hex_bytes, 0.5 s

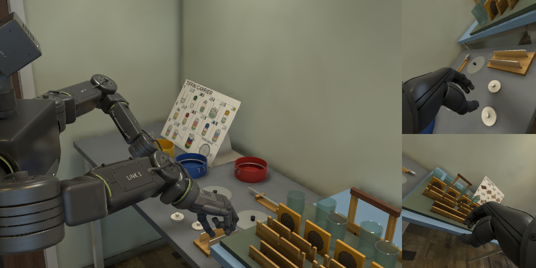R 48 539 776, 20 98 4, 96 -21 20, 19, tips 13 24 105, 20 55 106, 6 55 106, -8 33 56, -18 33 50. L -52 715 1229, 11 99 2, -97 11 -20, 24, tips 13 -21 104, 20 -58 106, 6 -58 105, -8 -34 55, -18 -33 50. Base. Camera 820, 1 38 93, 100 -2 0

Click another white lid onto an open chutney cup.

800800800800800800C6180080080080080080080080080080080080080080080076A87DA058087F77BAB4E800800800800800800800800800800800800800800800800800800
